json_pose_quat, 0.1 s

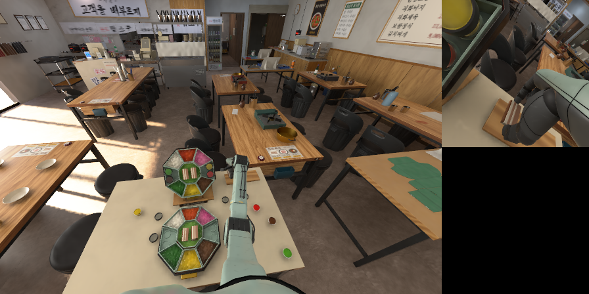R 663 411 891, 0 0 -100, 67 75 0, 34, tips 19 19 148, 19 91 150, 8 53 80, -14 51 71. Base. Head 38 40. Camera 98 53 1684, 60 47 -64, 61 -79 0
{"arm": {"position": [0.663, 0.411, 0.891], "rotation": [0.001, 0.357, 0.934, -0.002], "gripper": 0.034, "thumb": [0.019, 0.019, 0.148], "index": [0.019, 0.091, 0.150], "middle": [0.008, 0.053, 0.080], "ring": [-0.014, 0.051, 0.071]}, "base": [0.000, 0.000, 0.000], "head": [0.662, 0.698]}

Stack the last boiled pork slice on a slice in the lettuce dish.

{"arm": {"position": [0.631, 0.394, 0.898], "rotation": [-0.002, 0.361, 0.933, 0.001], "gripper": 0.019, "thumb": [0.019, 0.024, 0.148], "index": [0.020, 0.086, 0.149], "middle": [0.008, 0.053, 0.081]}}
